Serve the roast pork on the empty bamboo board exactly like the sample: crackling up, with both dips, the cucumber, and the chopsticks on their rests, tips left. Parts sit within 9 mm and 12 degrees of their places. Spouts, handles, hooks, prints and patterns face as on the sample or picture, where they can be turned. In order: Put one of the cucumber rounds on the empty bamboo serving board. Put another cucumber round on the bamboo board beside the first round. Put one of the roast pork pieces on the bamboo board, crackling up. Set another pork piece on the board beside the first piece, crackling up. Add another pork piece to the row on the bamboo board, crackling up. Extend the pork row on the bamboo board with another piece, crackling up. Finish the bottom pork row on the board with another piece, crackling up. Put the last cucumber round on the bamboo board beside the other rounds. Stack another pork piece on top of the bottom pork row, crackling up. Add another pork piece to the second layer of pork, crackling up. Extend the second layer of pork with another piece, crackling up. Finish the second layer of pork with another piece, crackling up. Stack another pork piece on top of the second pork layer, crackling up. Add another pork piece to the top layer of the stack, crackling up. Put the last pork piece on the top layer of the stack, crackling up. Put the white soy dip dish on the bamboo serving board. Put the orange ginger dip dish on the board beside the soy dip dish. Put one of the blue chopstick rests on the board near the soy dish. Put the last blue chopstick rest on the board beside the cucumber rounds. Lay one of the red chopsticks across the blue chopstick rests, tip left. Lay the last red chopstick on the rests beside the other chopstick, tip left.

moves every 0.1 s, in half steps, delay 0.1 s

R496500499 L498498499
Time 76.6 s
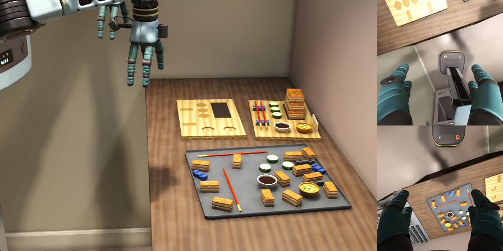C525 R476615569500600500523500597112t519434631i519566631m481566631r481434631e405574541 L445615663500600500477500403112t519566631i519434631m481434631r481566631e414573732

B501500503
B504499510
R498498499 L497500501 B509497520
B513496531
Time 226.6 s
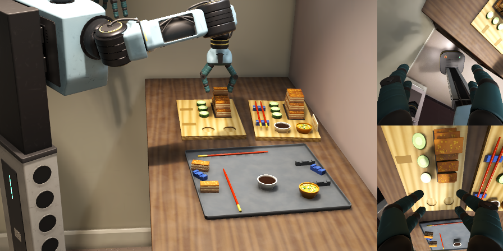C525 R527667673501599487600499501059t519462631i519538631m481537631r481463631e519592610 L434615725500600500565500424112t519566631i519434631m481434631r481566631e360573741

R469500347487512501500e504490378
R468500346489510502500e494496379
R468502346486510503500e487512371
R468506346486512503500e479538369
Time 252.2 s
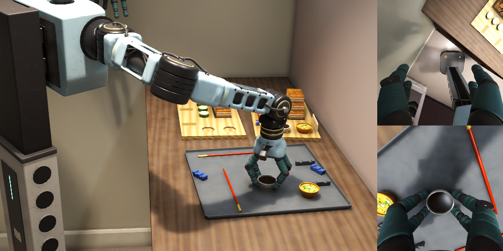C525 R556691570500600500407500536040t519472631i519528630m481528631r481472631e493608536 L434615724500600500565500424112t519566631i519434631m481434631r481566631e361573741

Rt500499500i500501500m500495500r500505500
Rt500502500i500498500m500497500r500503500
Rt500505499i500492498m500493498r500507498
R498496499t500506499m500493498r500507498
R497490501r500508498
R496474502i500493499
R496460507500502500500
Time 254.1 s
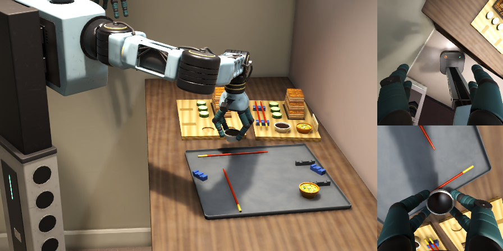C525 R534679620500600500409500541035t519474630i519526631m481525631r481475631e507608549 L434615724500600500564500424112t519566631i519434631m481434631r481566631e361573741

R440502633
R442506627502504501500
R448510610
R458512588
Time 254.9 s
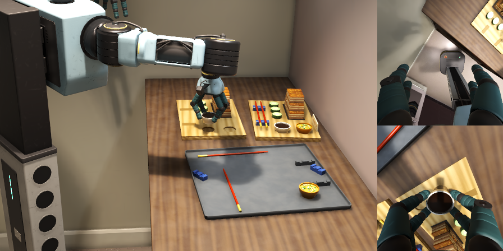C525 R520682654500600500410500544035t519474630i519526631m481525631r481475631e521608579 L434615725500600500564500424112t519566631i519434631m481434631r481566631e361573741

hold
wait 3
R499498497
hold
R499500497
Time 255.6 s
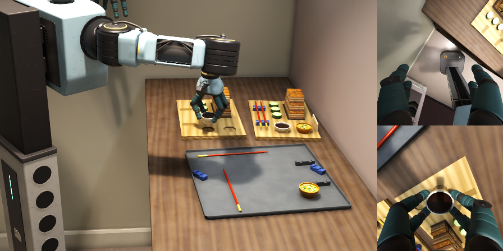C525 R520682654500600500410500543036t519474631i519526631m481525631r481474631e521608580 L434615725500600500565500424112t519566631i519434631m481434631r481566631e361573741

hold
hold
hold
R498506499
R498514499e502498508
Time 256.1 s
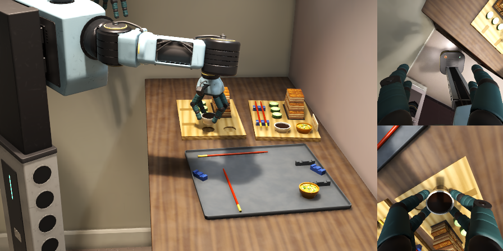C525 R520682654500600500410500543036t519474631i519526631m481525631r481474631e521608579 L434615725500600500565500424112t519566631i519434631m481434631r481566631e361573741

R497524501
R497528501
R496528499
R497524498
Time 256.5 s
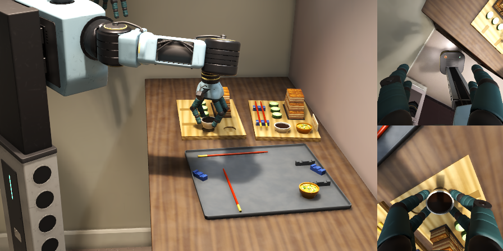C525 R520687654500600500410500543036t519474631i519526631m481525631r481474631e522609581 L434615725500600500565500424112t519566631i519434631m481434631r481566631e361573741

R497516498
R498508499i500495499m500495499r500506499
R498504499t500501500i500498500m500498500r500502500
R498502499500502500500t500499500i500501500m500501500r500499500
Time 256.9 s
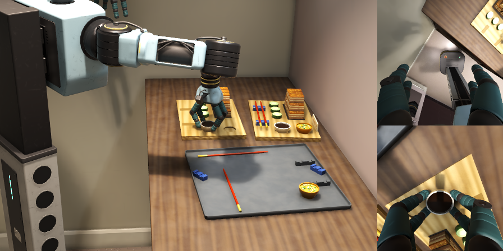C525 R519690654500600500410500543036t519474631i519526631m481525631r481474631e522610581 L434615725500600500564500424112t519566631i519434631m481434631r481566631e361573741

Rt500497500i500503500m500503500r500497500
Rt500495500i500505500m500505500r500495500
Rt500492500i500508500m500509500r500492500
Rt500495500i500506500m500507500r500494500
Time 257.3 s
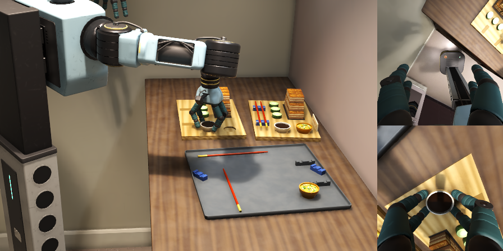C525 R519690654500600500410500544043t519470631i519529631m481529631r481471631e522610581 L434615725500600500565500424112t519566631i519434631m481434631r481566631e361573741

Rm500504500
Ri500501500r500499500
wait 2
R498494499
R498490499
R499478497
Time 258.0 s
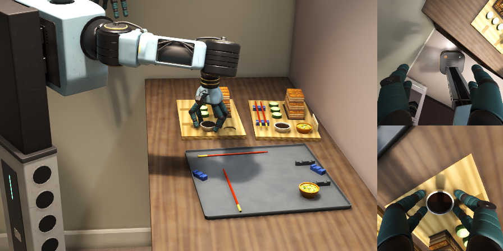C525 R519690654500600500410500544052t519466631i519534631m481534631r481466631e522610581 L434615725500600500564500424112t519566631i519434631m481434631r481566631e361573741

R503466492i500501500m500501500r500499500
R514460476500498500500
R530462455500496500500
R550472425500496500500
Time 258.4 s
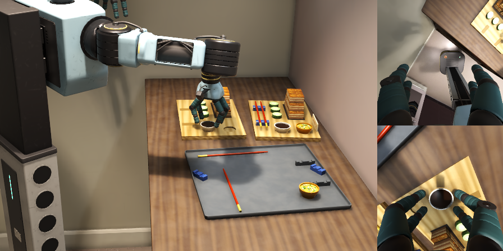C525 R520685653500600500410500544052t519466631i519534631m481534631r481466631e521609579 L434615725500600500565500424112t519566631i519434631m481434631r481566631e361573741

R567482400500494500500
R577492381498494499500
R584498371498494499500
R586500367498494499500
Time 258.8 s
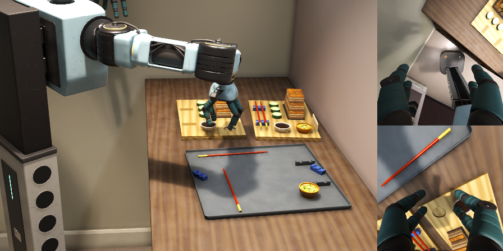C525 R531681637500600501409499541052t519466631i519534631m481534631r481466631e516608564 L434615725500600500564500424112t519566631i519434631m481434631r481566631e360573741

R588500368498494499500
R586498370498494499500
R588498368498492499500
R588498368498492499500
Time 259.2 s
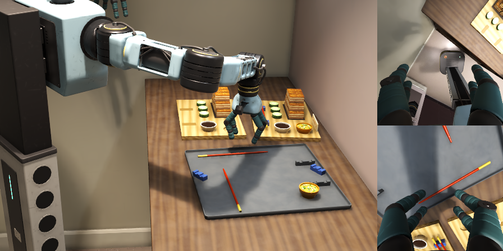C525 R547681614499600501407499537052t519466631i519534631m481534631r481466631e508608550 L434615724500600500565500424112t519566631i519434631m481434631r481566631e361573741

R588500368498494499500
R588500368498494499500
R588500368499494497500
R585504372499494497500
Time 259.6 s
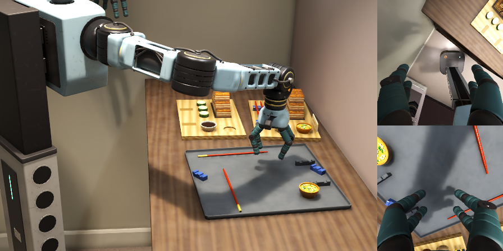C525 R563681590499600501406499533052t519466631i519534631m481534631r481466631e504608545 L434615724500600500565500424112t519566631i519434631m481434631r481566631e361573741

R582508377498494496500
R572512392497494498500
R559514412e531502537
R539512442498496496500e526502529
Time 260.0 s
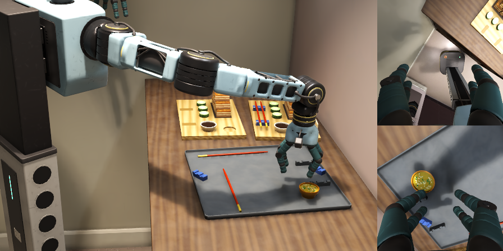C525 R578682568499600501404499530052t519466631i519534631m481534631r481466631e506608548 L434615724500600500564500424112t519566631i519434631m481434631r481566631e361573741

R521508468498498496500e517498518
R508502488
R502498497
hold
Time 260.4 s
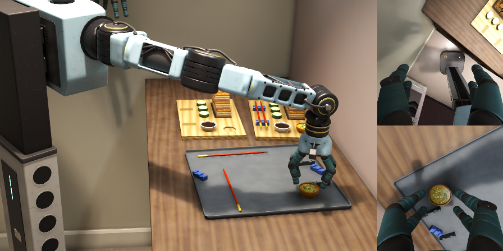C525 R583684560500600500404500528052t519466631i519534631m481534631r481466631e509608552 L434615724500600500565500424112t519566631i519434631m481434631r481566631e361573741

hold
hold
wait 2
R496498502
hold
